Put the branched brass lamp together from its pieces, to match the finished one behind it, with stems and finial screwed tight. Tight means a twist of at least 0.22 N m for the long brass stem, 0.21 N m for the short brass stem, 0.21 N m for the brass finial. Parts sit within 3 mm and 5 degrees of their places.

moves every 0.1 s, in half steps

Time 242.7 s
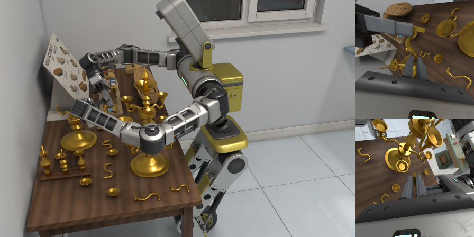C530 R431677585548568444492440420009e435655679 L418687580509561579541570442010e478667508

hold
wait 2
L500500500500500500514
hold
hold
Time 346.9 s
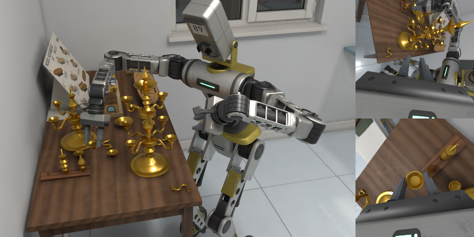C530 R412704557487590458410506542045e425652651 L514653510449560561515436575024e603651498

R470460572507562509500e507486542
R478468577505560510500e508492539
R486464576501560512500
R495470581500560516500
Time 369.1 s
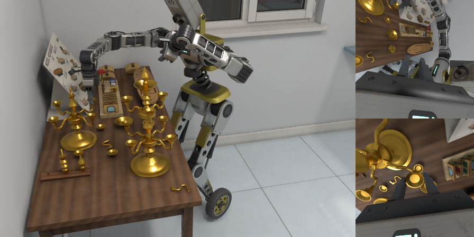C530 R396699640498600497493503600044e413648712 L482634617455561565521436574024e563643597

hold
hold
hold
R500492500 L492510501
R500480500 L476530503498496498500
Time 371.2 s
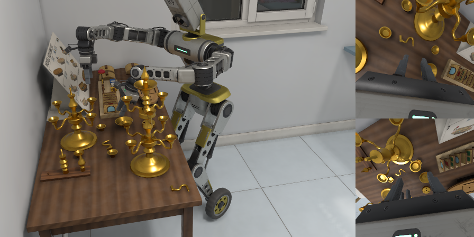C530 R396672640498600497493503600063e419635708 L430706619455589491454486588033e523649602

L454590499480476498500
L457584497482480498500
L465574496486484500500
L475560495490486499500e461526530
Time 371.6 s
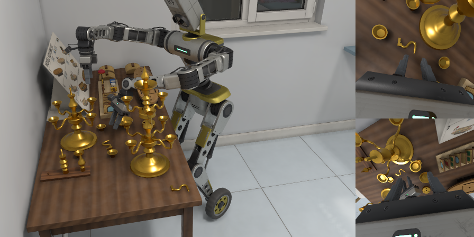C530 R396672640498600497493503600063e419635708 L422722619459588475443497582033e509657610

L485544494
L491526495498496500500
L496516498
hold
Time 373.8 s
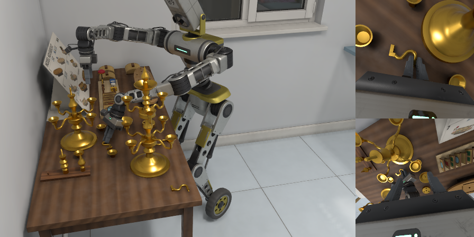C530 R396672640498600497493503600063e419635708 L412739614460587469439500579009e501667618

R516504538498492504500 L506478503
R522504558495482507500 L511464507
R529504567491474509500 L517460508500502500500
R532506573489466513500 L536458512500510500500
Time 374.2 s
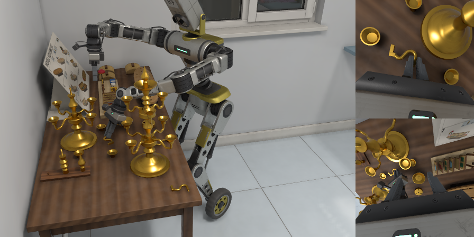C530 R402673653492599491477507597063e410635725 L416732615460587470440500580009e503663615

R535506579490460517500 L560458520502518498500
R535506581490458519500 L579462524502524498500e567458448
R535506581492458521500 L585468525502528498500
R533506577494462521500 L587476525500528498500
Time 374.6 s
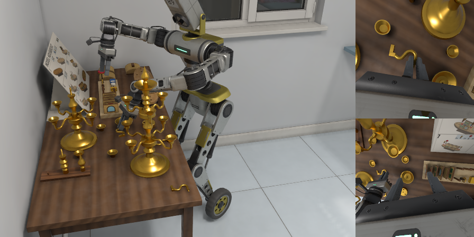C530 R409675670481596480448508585063e405638747 L432724620456587478455500590009e517655605

R532506571496468519500 L589478524500530500500
R527506559497476512500 L589478524500530500500
R519504544499486506500 L587478525500530500500
R511502525500494502500 L583478523500528500500e580480481
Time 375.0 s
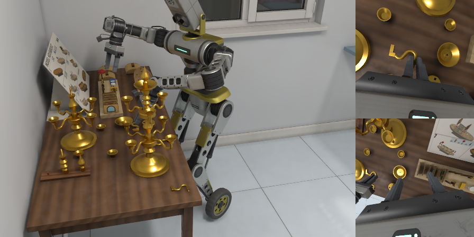C530 R414676681477594474436505577063e405640762 L449720625452587486473500596009e535652598

Re503494510 L579478522500524500500e577480488
L564480517500516500500e565486491
L546484513500510500500e548492495
L525492507e522494500
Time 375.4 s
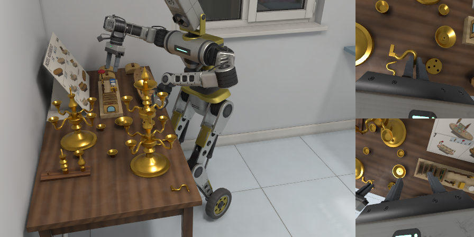C530 R414676682477594475435505576063e405640763 L464715629450586493486500599009e549648596

L508498503
hold
hold
hold
B498500505
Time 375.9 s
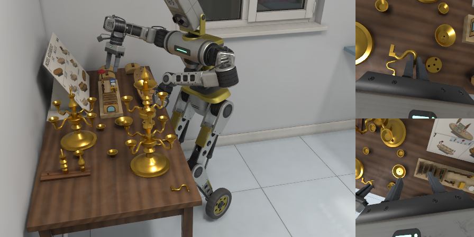C530 R414676682477594475435505576063e405640763 L464715629451587493486500599009e550648596

B493500515
B486500528
R502498500 L504498500 B480499541
B475499553
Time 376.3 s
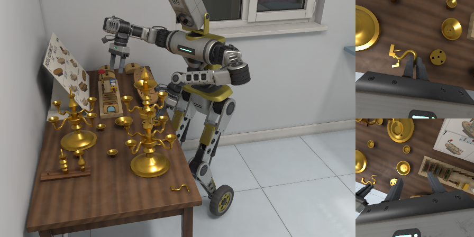C530 R423676676480594473428505570063e406640757 L477715628452587488477500597009e563648602

B470498562
R502500500 L502500500 B467498569
B465498574
R502500500 B464498576
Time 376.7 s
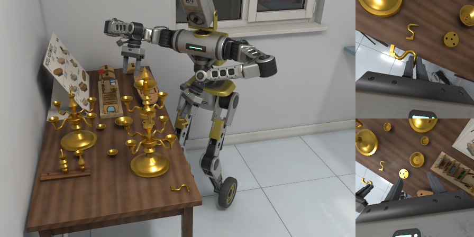C530 R443676666486594469415505553063e410640743 L507715631455587478457500590009e595648623

B464497575
B466497572
R498500500 B469498566
B473499558
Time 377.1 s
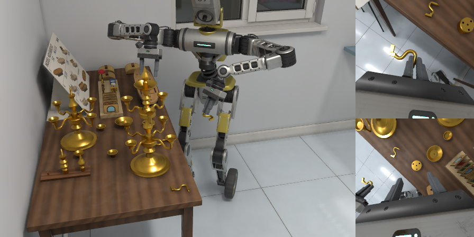C530 R465676662492594467406504534063e417640729 L535715641460587469439500579009e623648651

B477499549
R498500500 B483499537
B489499524
L498500498 B496500511
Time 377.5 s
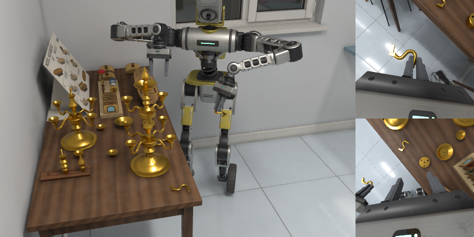C530 R476676661496594466403504525063e421640722 L547715647464587465431500573009e636648669

R496502500 L496500498 B503500510
B511500520
R500500498 L502500498 B518501537
R504500498 B525502552
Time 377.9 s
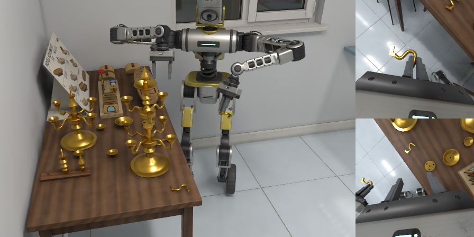C530 R482676651499594466402505517063e423640711 L554715642467587463426501567009e640648671

R504500498 B530502563
B533502568
L500500500 B533502569
R502500500 B531502566
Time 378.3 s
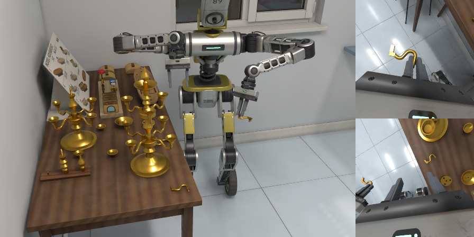C530 R500676629505594466400505500063e433640674 L573715633474587458415500553009e654648678

B528501559
B522501547
B515501532
R498498502 B507501516
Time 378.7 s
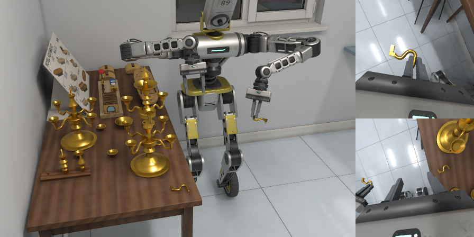C530 R519676613509594467401504484063e445640649 L590715629480587454408500540009e663648685

R496498502 L496498500 B504500500
B505500486
B511499474
R500502500 B517499464
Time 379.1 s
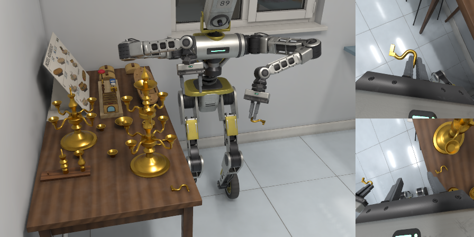C530 R514675612508594467401504489063e443640650 L585715623478587455410500544009e661648678

R498502500 B522499453
B526499444
L498500500 B530498436
L498500498500502500500 B532498430
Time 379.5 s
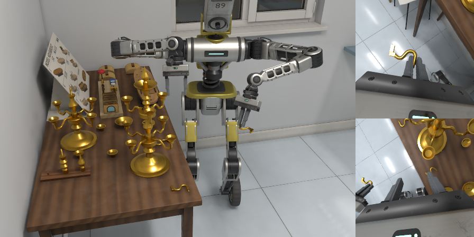C530 R495676608502594466400505507063e433640657 L568715606471587460420500559009e653648649

B534498425
R498500500 B535498422
B536497421
B535497423
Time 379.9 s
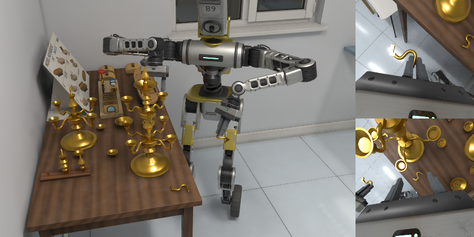C530 R470676607494594466405505530063e421640670 L540715589462587468436500577009e634648611

B534498426
B531498431
B528498437
B525498445
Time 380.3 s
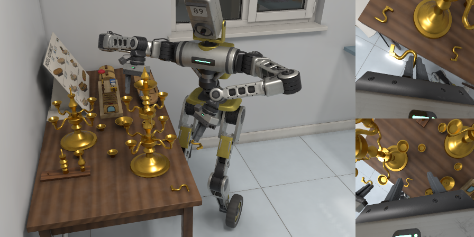C530 R449676612488594468413505548063e413640683 L514715580456587476453500588009e609648581

B521499454
R502498500 L502500500 B516500465
R502498500 B510500477
B505500489
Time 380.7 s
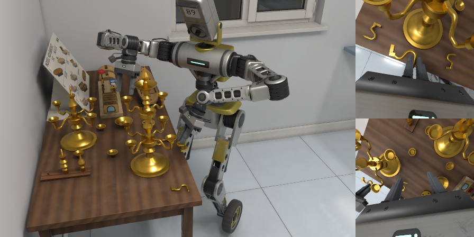C530 R440676615485594470418505556063e410640691 L502715577454587481461500592009e594648568

R502500500 L504498502500498502500
hold
hold
L498500500
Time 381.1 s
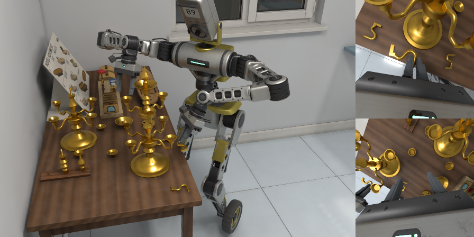C530 R440676615484594470418505556063e410640691 L502715577454586480460500592009e594648568

hold
hold
R507518513502500500521
R517538528506498497500
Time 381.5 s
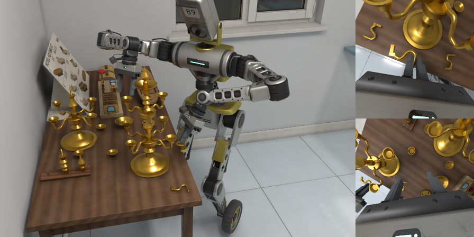C530 R441677616484594470418504556063e410640691 L502715577454586480461500592009e594648567

R525558546513496494500
R530572557521494490500
R535578563527494487500
R537576564529492487500
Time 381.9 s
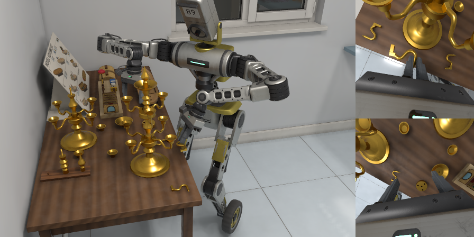C530 R448694629493599486415502553084e409646694 L502715577454586480461500592009e594648567

R537574564531492487500
R537576564531492487500
R537576564529492485500e500526498
R535574563529492485500e498522500
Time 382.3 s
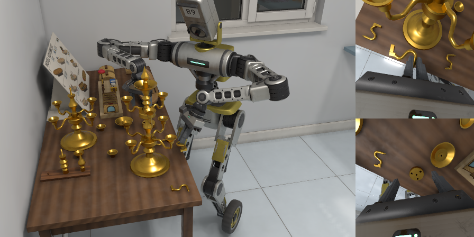C530 R456710643504600508412500548084e408652694 L502715577454586480461500592009e594648567

R532572555525492487500
R527568545521494488500
R520558534515496490500
R513548523509498493500
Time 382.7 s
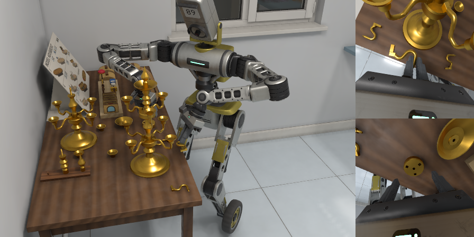C530 R461724652511597522410500544084e408658693 L502715577454586480461500592009e594648567

R505532511506498497500
R502520504
hold
R500502500
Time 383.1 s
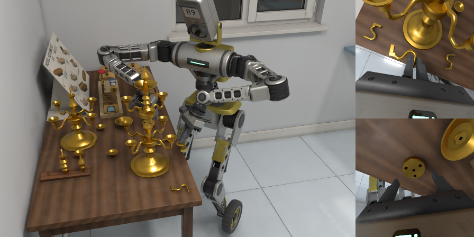C530 R462728653511597524410500544084e408660692 L502715577454586480461500592009e594648567

hold
hold
R498512498
R497526494
R499540494
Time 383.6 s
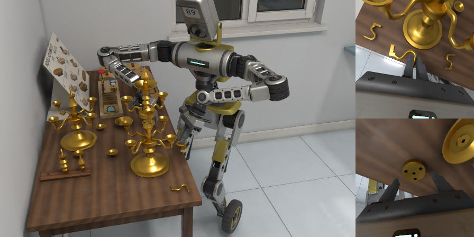C530 R461731652511597524410500544084e408661692 L502715577454586480461500592009e594648567

R500544498
R500540500498500500500
R500530502
R500516502
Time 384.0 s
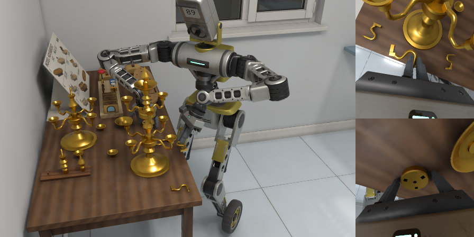C530 R461739652511597523410500544084e409665691 L502715577454586480461500592009e594648567

hold
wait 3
R500500500500500500460
R500500500500500500460
R500500500500500500460
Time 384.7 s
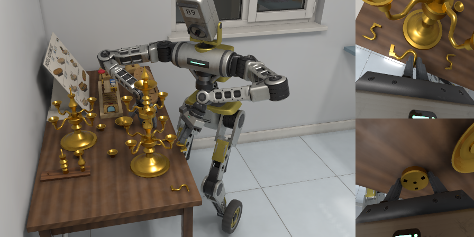C530 R461739652511597523410500544067e409665691 L502715577454586480461500592009e594648567

R500500500500500500490
R500500500500500500490
R500500500500500500490
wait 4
R500488498
R498476496
R489460491500494500500
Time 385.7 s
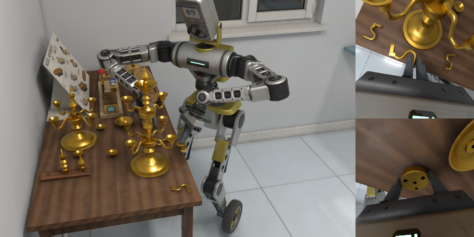C530 R461736651511597523410500543067e409664691 L502715577454586480461500592009e594648567

R476444486498488500500
R457432475494476501500e497462512
R442426468492466503500e497458512
R434424463491458507500e498462514
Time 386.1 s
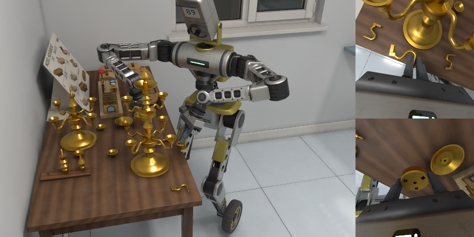C530 R451722646505598520403500524067e408657694 L502715577454586480461500592009e594648567

R429424461489454509500e499470512
R425424462491452509500e501468510
R425426462493448511500
R426426464493446511500
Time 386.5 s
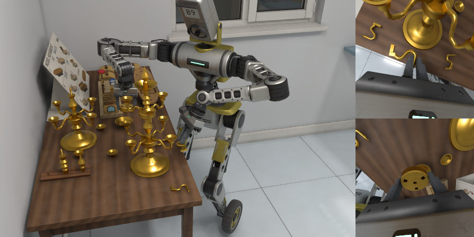C530 R435706638492599513401494487067e408651696 L502715577454586480461500592009e594649567

R426426464495446511500
R424426466499446508500
R426424468503444508500
R428422472507444505500
